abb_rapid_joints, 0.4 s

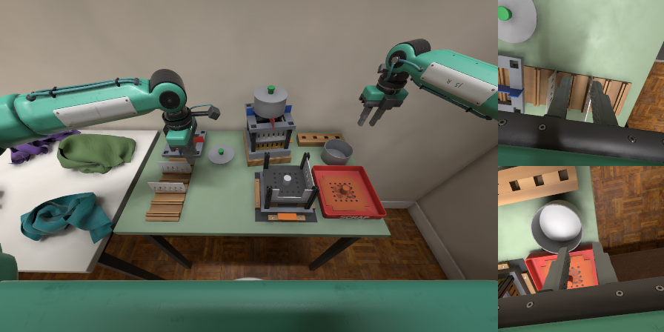R joints 97 55 -94 83 -86 92 -152, 657 -415 184, 1 0 -100, -1 -100 0, 30. L joints 93 45 -90 115 93 -91 -21, 515 175 165, 0 -1 -100, -100 2 0, 26. Torso joints 569. Base. Head 0 50. Camera 132 -1 576, 64 0 -77, 0 -100 0
T_ROB_R: MoveAbsJ [97.4,55.1,-94.3,82.7,-86.3,91.7,-151.9], vmax, fine, tool0;
T_ROB_R: g_MoveTo 29.9;
T_ROB_L: MoveAbsJ [93.3,45.0,-89.8,115.3,93.0,-90.8,-20.7], vmax, fine, tool0;
T_ROB_L: g_MoveTo 26.1;
Set_torso [569.4];
Set_base [0.0,0.0,0.0];
Set_head [-0.1,50.1];

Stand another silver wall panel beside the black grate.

T_ROB_R: MoveAbsJ [97.6,55.1,-94.3,82.6,-86.3,92.0,-151.9], vmax, fine, tool0;
T_ROB_L: MoveAbsJ [92.5,54.0,-91.5,109.4,91.2,-89.6,-35.6], vmax, fine, tool0;
Set_torso [567.0];
Set_base [0.1,-0.1,0.0];
